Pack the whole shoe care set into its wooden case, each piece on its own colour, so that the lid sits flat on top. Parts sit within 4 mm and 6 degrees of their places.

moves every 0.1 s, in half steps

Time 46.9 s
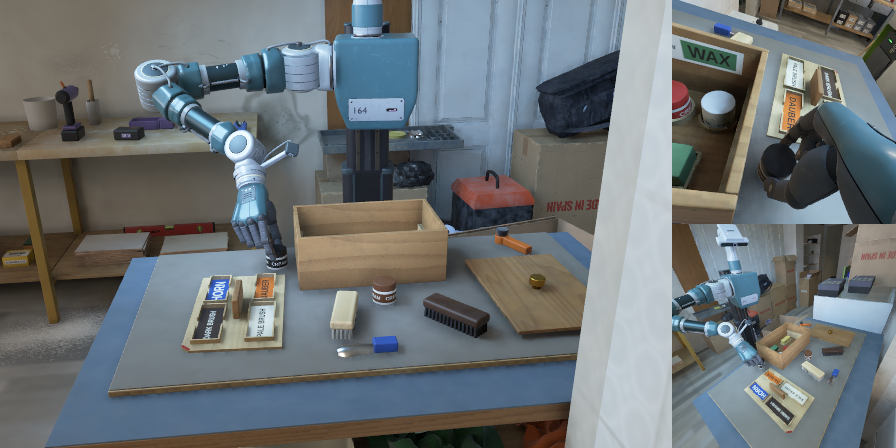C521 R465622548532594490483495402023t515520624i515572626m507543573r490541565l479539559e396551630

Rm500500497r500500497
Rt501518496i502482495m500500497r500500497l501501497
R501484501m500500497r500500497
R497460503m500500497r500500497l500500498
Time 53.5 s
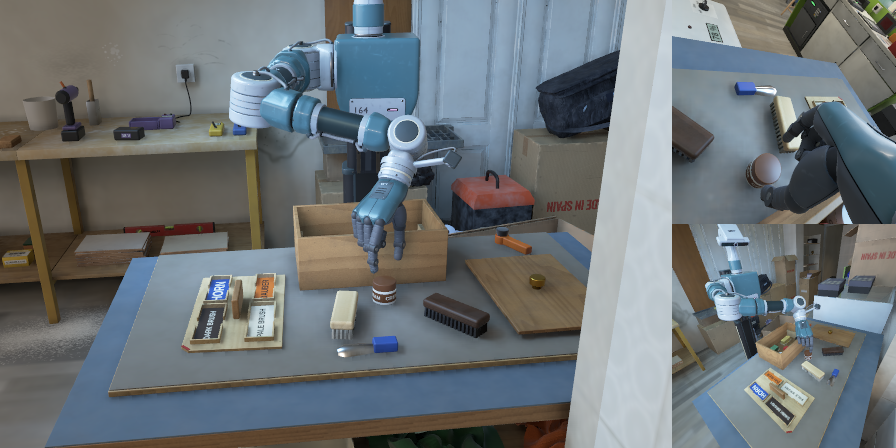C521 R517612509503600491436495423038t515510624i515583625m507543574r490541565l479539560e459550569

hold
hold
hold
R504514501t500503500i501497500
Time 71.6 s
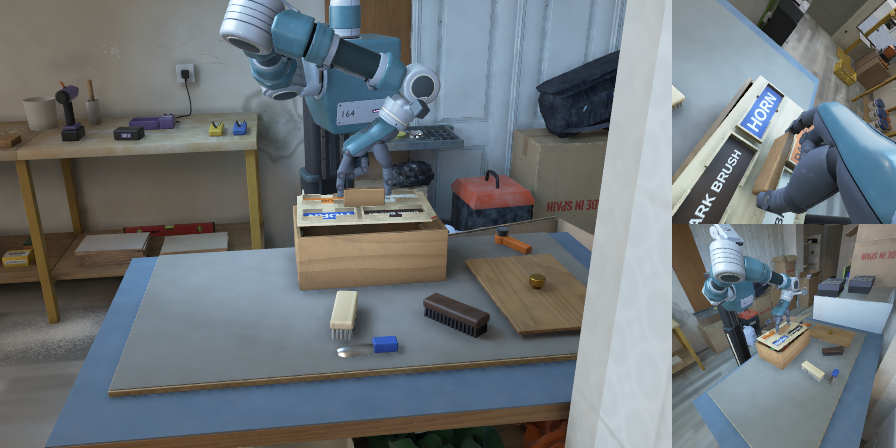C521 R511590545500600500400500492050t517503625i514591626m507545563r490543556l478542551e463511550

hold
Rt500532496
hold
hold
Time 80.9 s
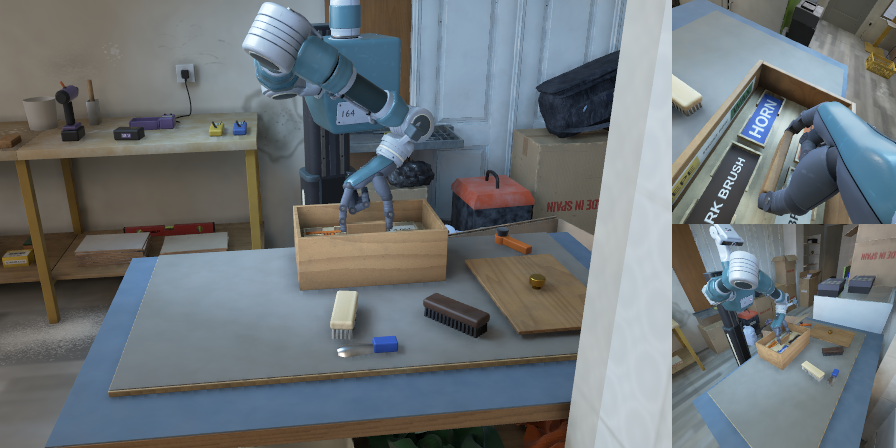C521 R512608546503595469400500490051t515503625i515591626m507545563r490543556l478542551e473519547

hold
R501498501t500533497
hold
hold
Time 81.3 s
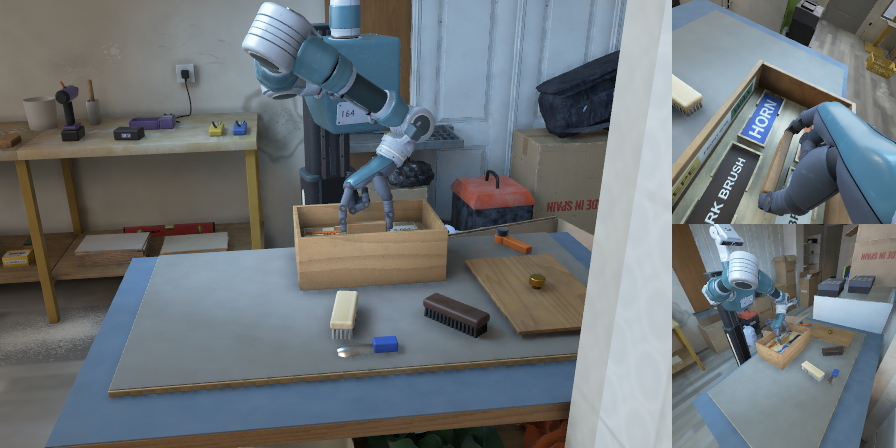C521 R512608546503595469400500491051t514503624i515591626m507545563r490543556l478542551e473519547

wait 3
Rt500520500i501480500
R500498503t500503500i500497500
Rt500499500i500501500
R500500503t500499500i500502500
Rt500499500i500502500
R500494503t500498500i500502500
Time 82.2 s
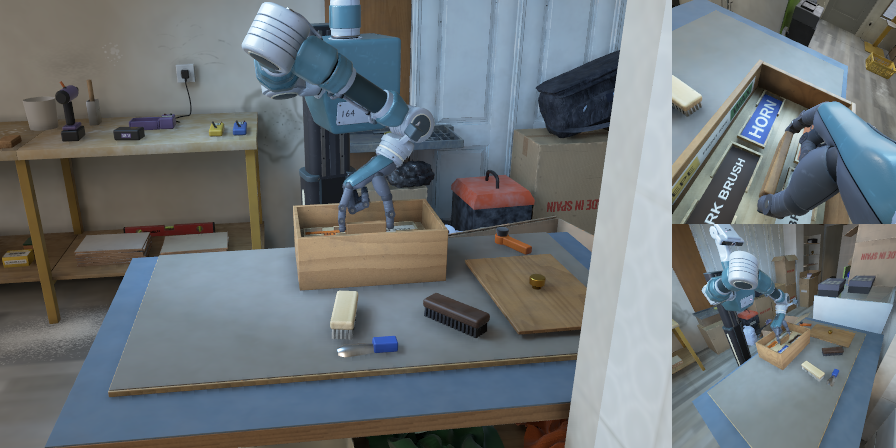C521 R511608546503595469400500491055t514499624i514594625m507545563r490543556l478542551e473519547

R501476501t500497500i500503500
R501458501i500501500
R501450504t500498500i500501500m500499503r500498502l500499502
R501454504t501499500m500499506r500499504l500499503
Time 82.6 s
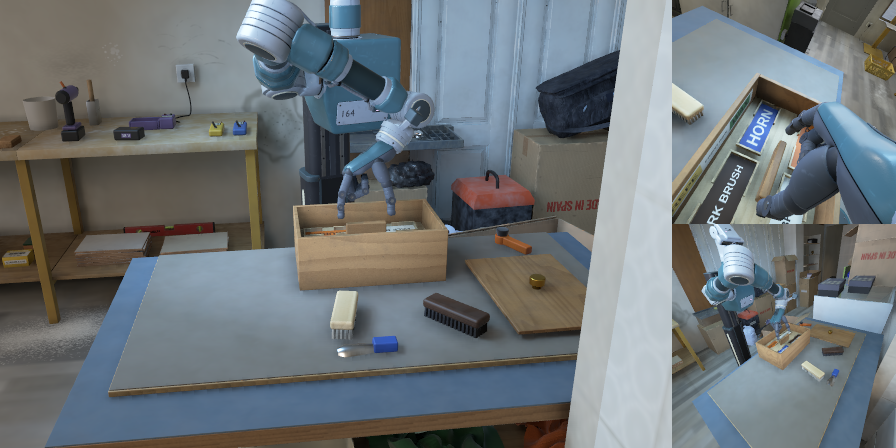C521 R511600546503595469400500490059t514496624i514596625m507544564r490542557l478541552e470514549

R501472501i501501500r500497505l501498506
R501490501m500500506r500499506l500499504
Rm500500506r500500504
Ri500501500r500501504l500500502
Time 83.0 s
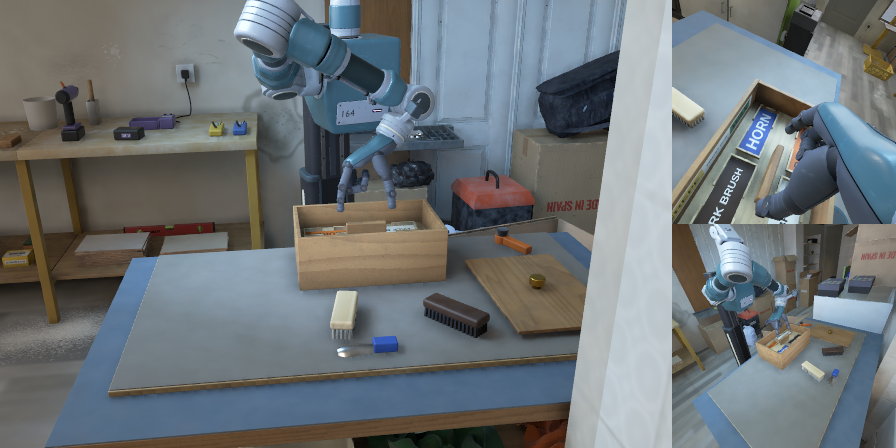C521 R511598546503595469400500491059t515496624i515597626m507544572r490541563l478540556e469512549

Rr500500502
Rr500500502
R499488487503502497500t500506500i500494500r500499502l501499502
R494470463510504496500t500512500i500488500
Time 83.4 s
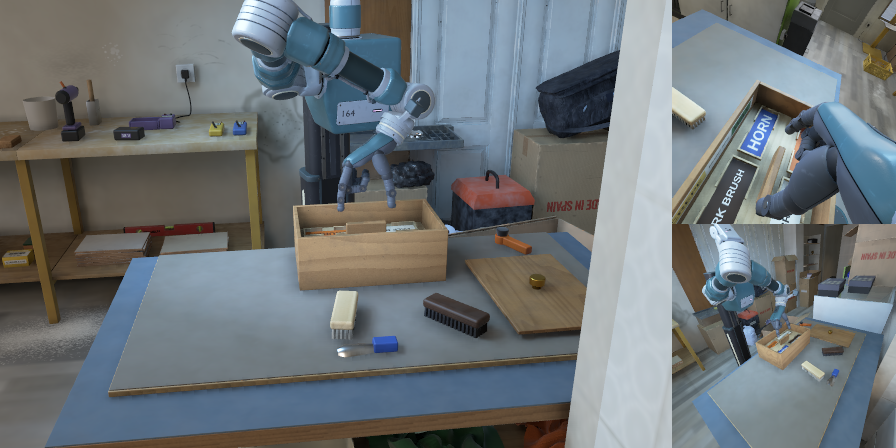C521 R511596544504596471400501491055t515499624i515594626m507544574r490540566l479539559e468512549

R487466428518506493500t500512500i500489500
R478482397525508489500t500511500i500490500
R473504377532510484500t500508500i500493500r500500499
R468520373535510481500t500501500i500499500r500500499e459542490
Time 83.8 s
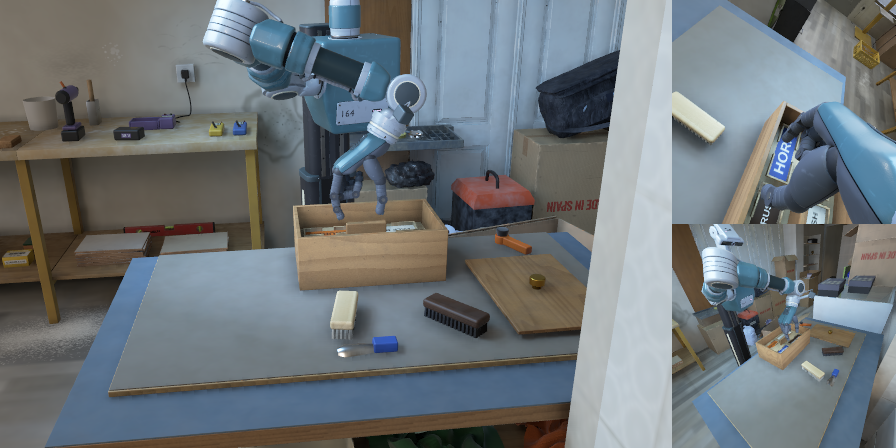C521 R507594522511599490401511499036t515512624i515582626m507544574r490540566l479539559e455515549

R470532377535508479500t500502500i500497500e482546487
R470540380534506480500t501513499i501487499m500500498r500501498l500500499
R473550388531504480500t500501500i500499500m500500501r500500501l500500501
R475558400527504481500r500500501
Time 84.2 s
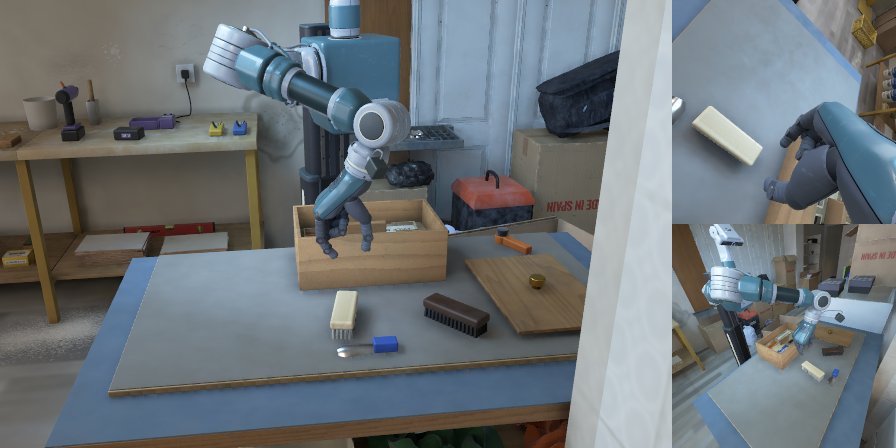C521 R501603498526596514403525508028t515517624i515576625m507544573r490540565l479539559e455526546

R483564424520504486500l500500501
R490562453513502490500
R497546480507500493500
hold
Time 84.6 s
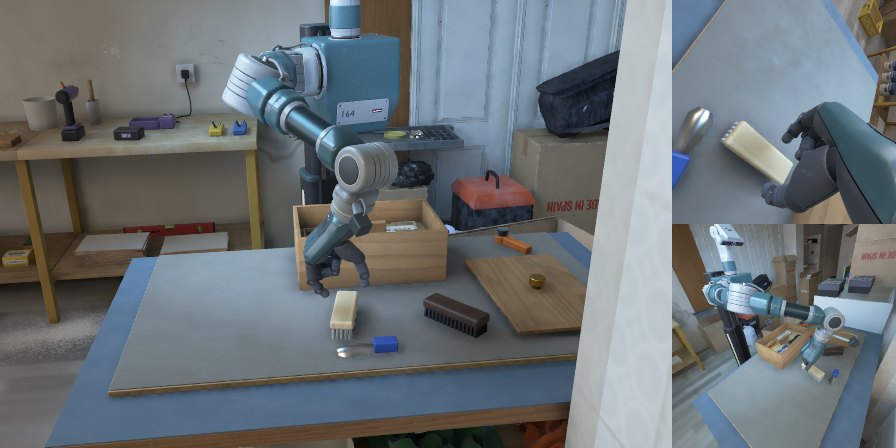C521 R498614489533592523406530512035t515513624i515581626m507544575r490540566l479539560e463539543

hold
hold
hold
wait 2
R503500503
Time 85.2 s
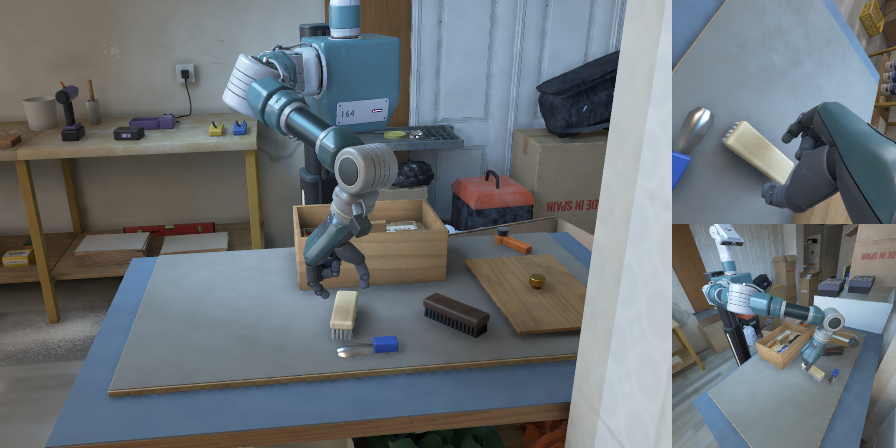C521 R498614489532592522405530512035t515513624i515581626m507544575r490540566l479539560e463539543

hold
hold
R501498501
hold
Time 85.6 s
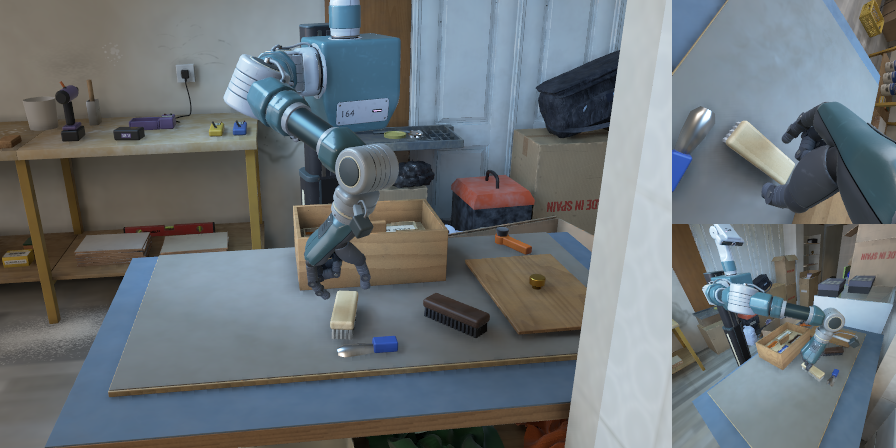C521 R499614489532592522405530512035t515513624i515581626m507544575r490540566l479539560e464539543

R500502503t500504500i500497500
R500518506t500506500i500495500
R500536506
R499542504t500504500i500495500
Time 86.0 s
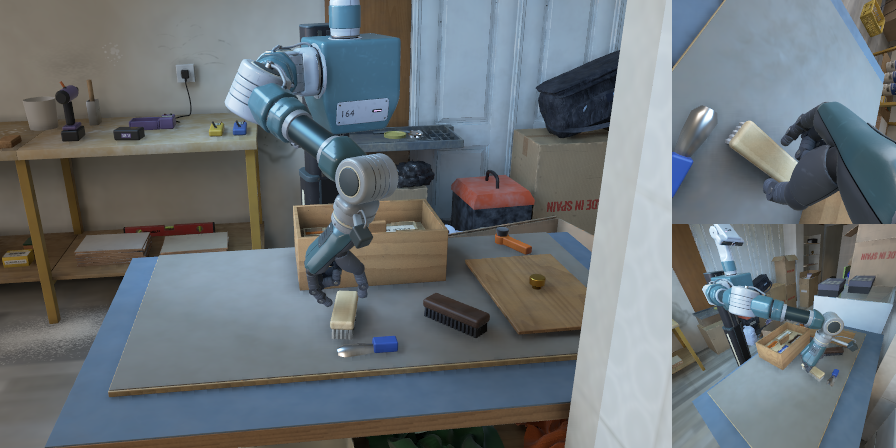C521 R499619489532592522405530512028t515518624i515577626m507544575r490540566l479539560e464541543

R500536503t500504500i500494500
R501524504i500494500
R501514504t500504500i500494500
Ri500496499
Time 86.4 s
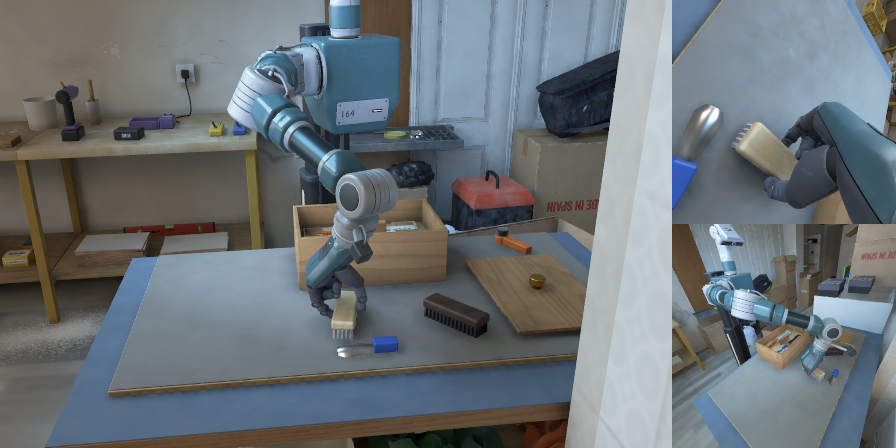C521 R498624489532592522405530512023t515519625i515572626m507544575r490540566l479539560e465545543

R500502503t500511498i501489498m500500497r500500498l500501498
Rt501519495i502483495r500500497l501500497
Rt502521495i503481495m500500497l501500497
Rt502521495i503479494m500500497r500500497l501501497
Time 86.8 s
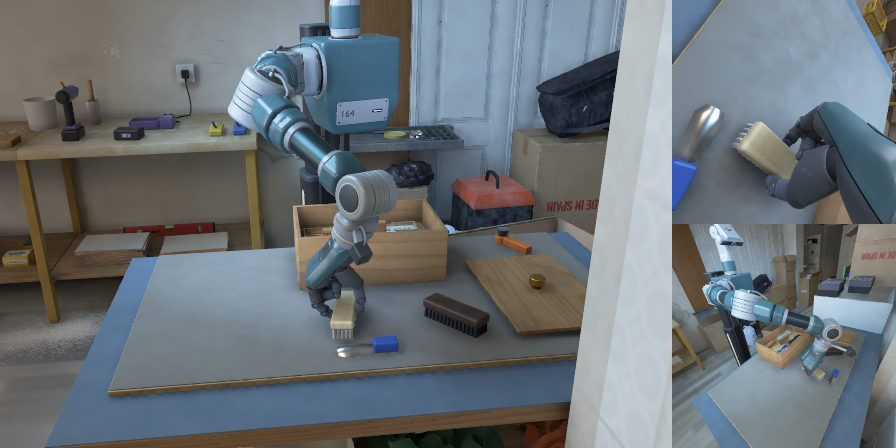C521 R498624489532592522405530512020t515522624i515570625m507544572r490540563l479539557e465545543

Rm500500497r500500497l501500497
Rm500500497l500500498
Rm500500497r500500497l500500498
R503486506499496499500
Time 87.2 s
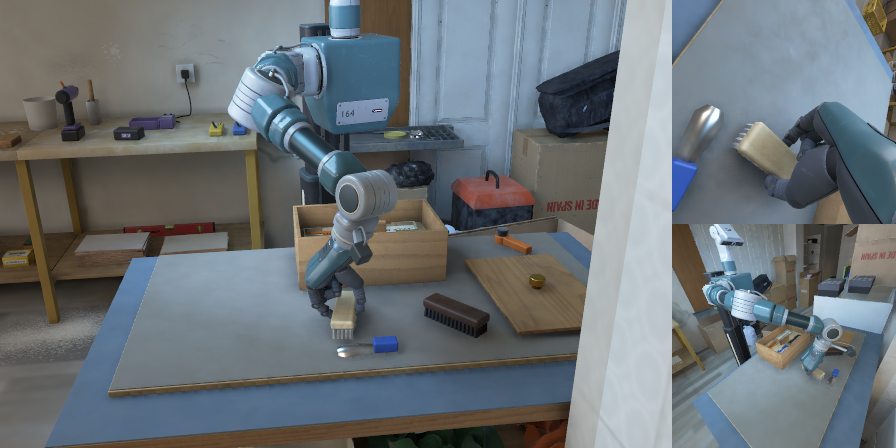C521 R498624489532592522405530512021t515522624i515570625m507544568r490540560l479540554e465545543

R507462510500488500500m500500497r500501497l500501498
R514434514499476501500
R521412521499464501500m500500497r500501498l500501498
R526402528499456501500
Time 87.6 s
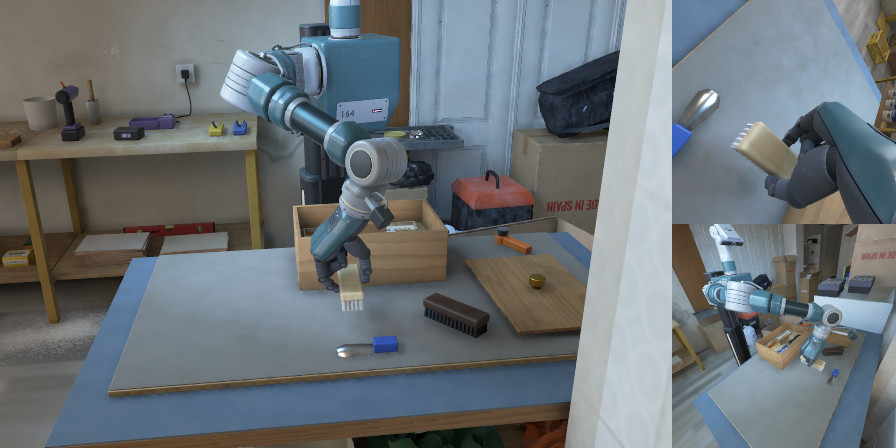C521 R501610492527592528405530493021t515522624i515570625m507544565r491541558l479541552e462537543

R527402535500450500500
R528414545501448501500m500501498r499501499l500501499e487440513
R531428556500446503500
R533446569500446503500
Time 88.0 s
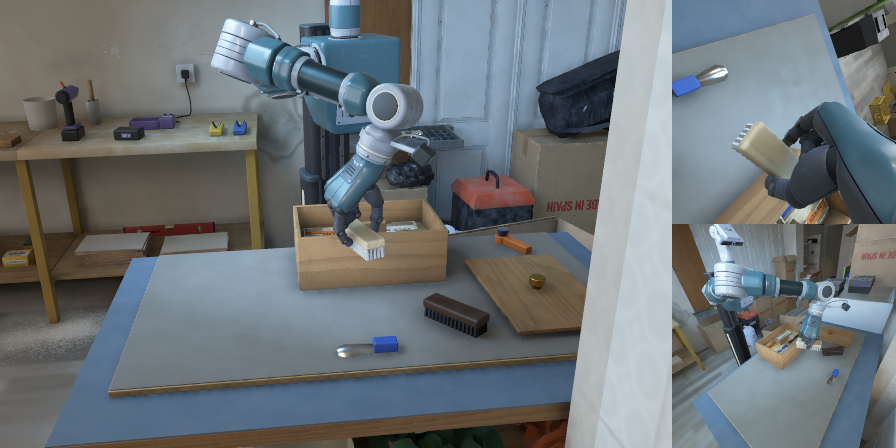C521 R507593502514592535414529458021t515522624i515570625m507545562r490542557l478542551e459524546

R533468580500446500500r500501499
R530486586500446500500
R532496588500446500500
R530498589500446503500
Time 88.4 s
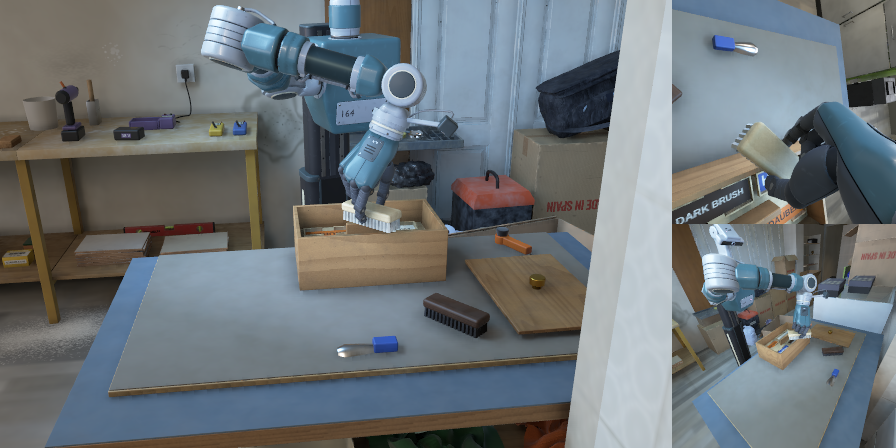C521 R513591520499593538437529428021t515522624i515570625m507545562r490542556l478542551e454519548

R532498590499446501500
R533498592500446500500e501482507
R532500593500446500500e506482506
R530504595500448500500e514486503
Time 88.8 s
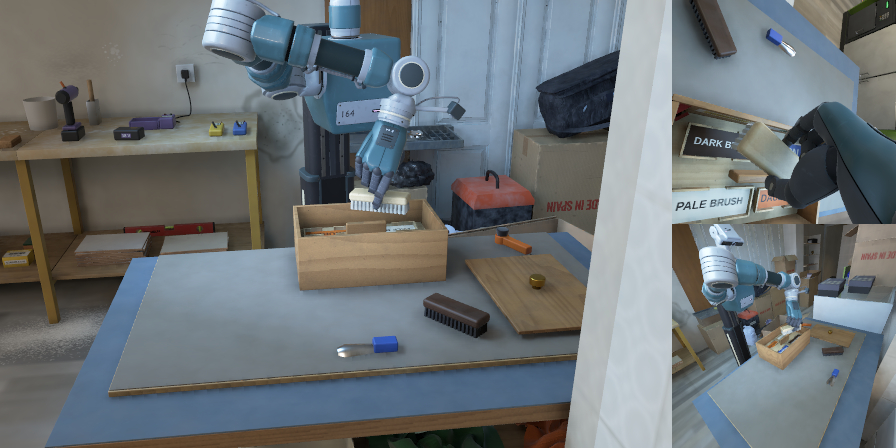C521 R518591538484593533470527409021t515522624i515570625m507545562r490542556l478542551e454515550

R530510597500448500500
R529526590500452500500
R526546573500458500500
R517558548500468500500
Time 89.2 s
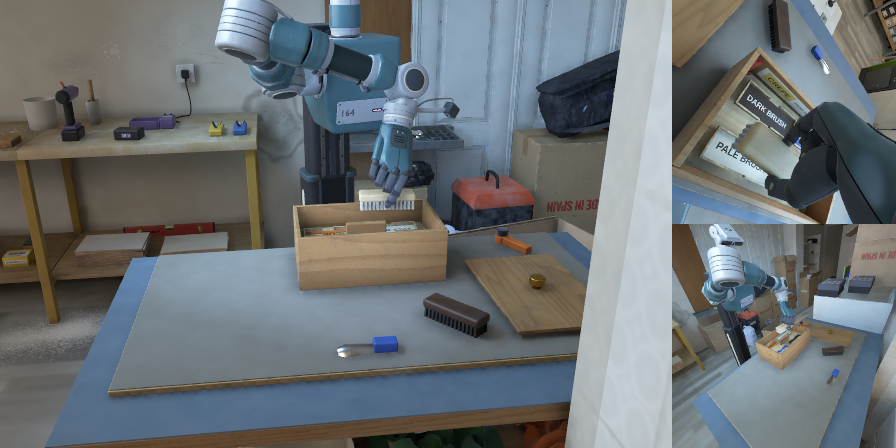C521 R523598555474593526501527404021t515522624i515570625m507545562r490542556l478542551e460515549

R509558525500476500500
R503542511500484500500
R500518506
R501502504
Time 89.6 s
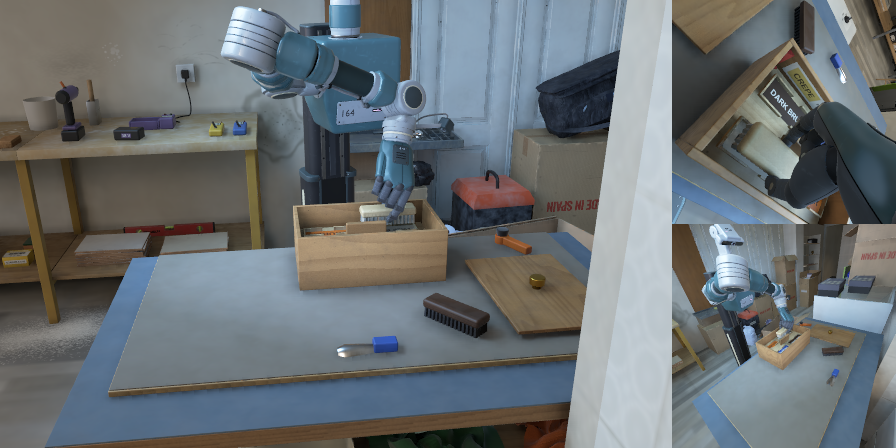C521 R524605557471593523510527404021t515522624i515570625m507545562r490542556l478542551e463519547

hold
hold
R501502501
R501506501
R501510501500502500500
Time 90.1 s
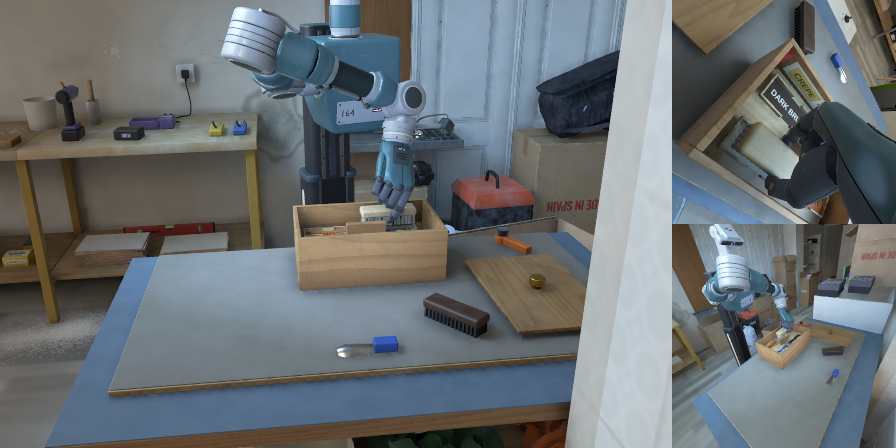C521 R524606557472593523510527404021t515522624i515570625m507545562r490542556l478542551e463520547

R503510503
R503510503
R501512501
R501512501
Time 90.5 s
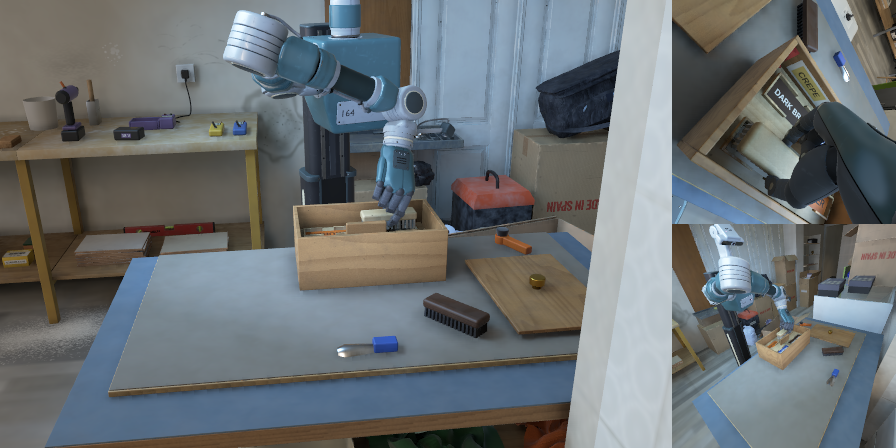C521 R524608557472593523509527404021t515522624i515570625m507545562r490542556l478542551e464521546

R501510501
R503510500
R501510501
R501508501
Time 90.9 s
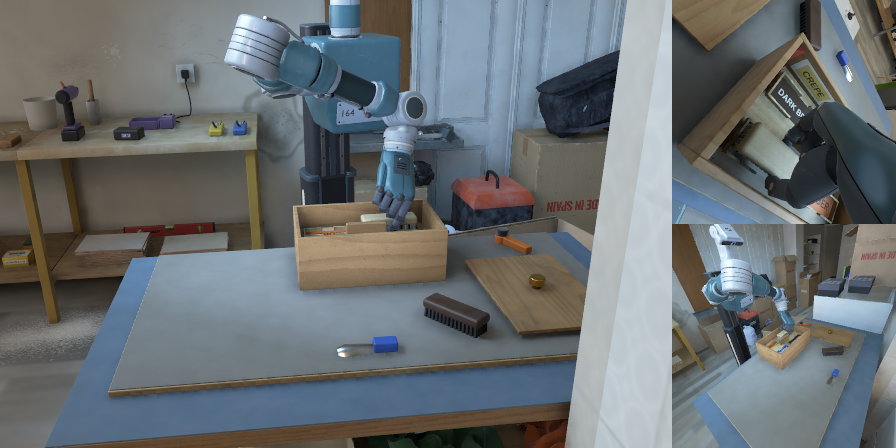C521 R524610556472593523509527404021t515521624i515569625m507545562r490542556l478542551e464523546

R500498503
Ri503481495r500501500
hold
hold
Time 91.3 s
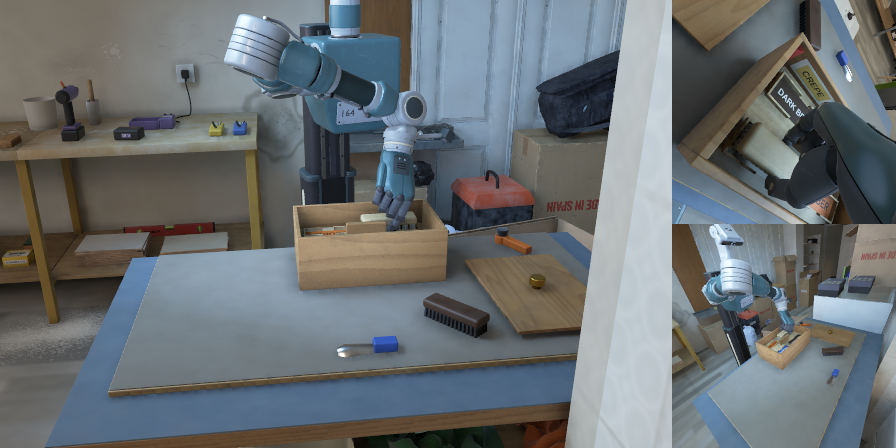C521 R524610556472593523509527404021t515521624i515570625m507545562r490543556l478542551e464523546

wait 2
R503502503t501516497i501485497
Rt500505499i500495499
Rt500499500i500501500
R500500503i501501500
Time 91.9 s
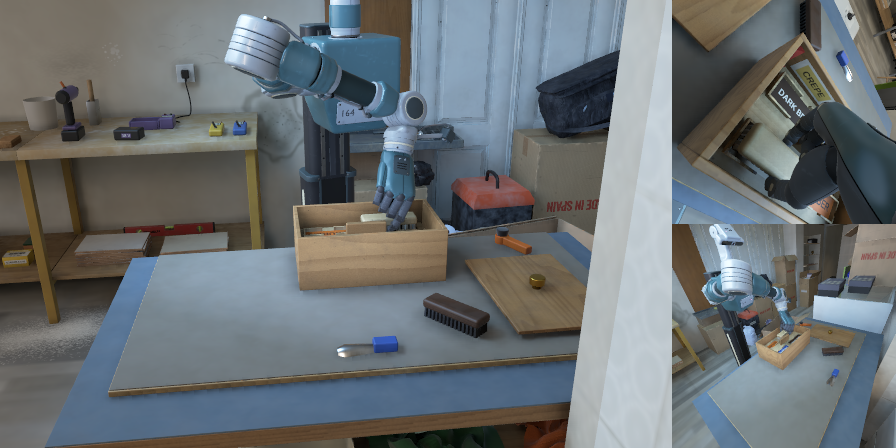C521 R524610556472593523509527404023t515520624i515571625m507545562r490543556l478542551e465523546

R500498503t501499500i501502500
R501490501t500498500i500502500
R506470497499500499500t500497500i500503500
R508446486496500496500
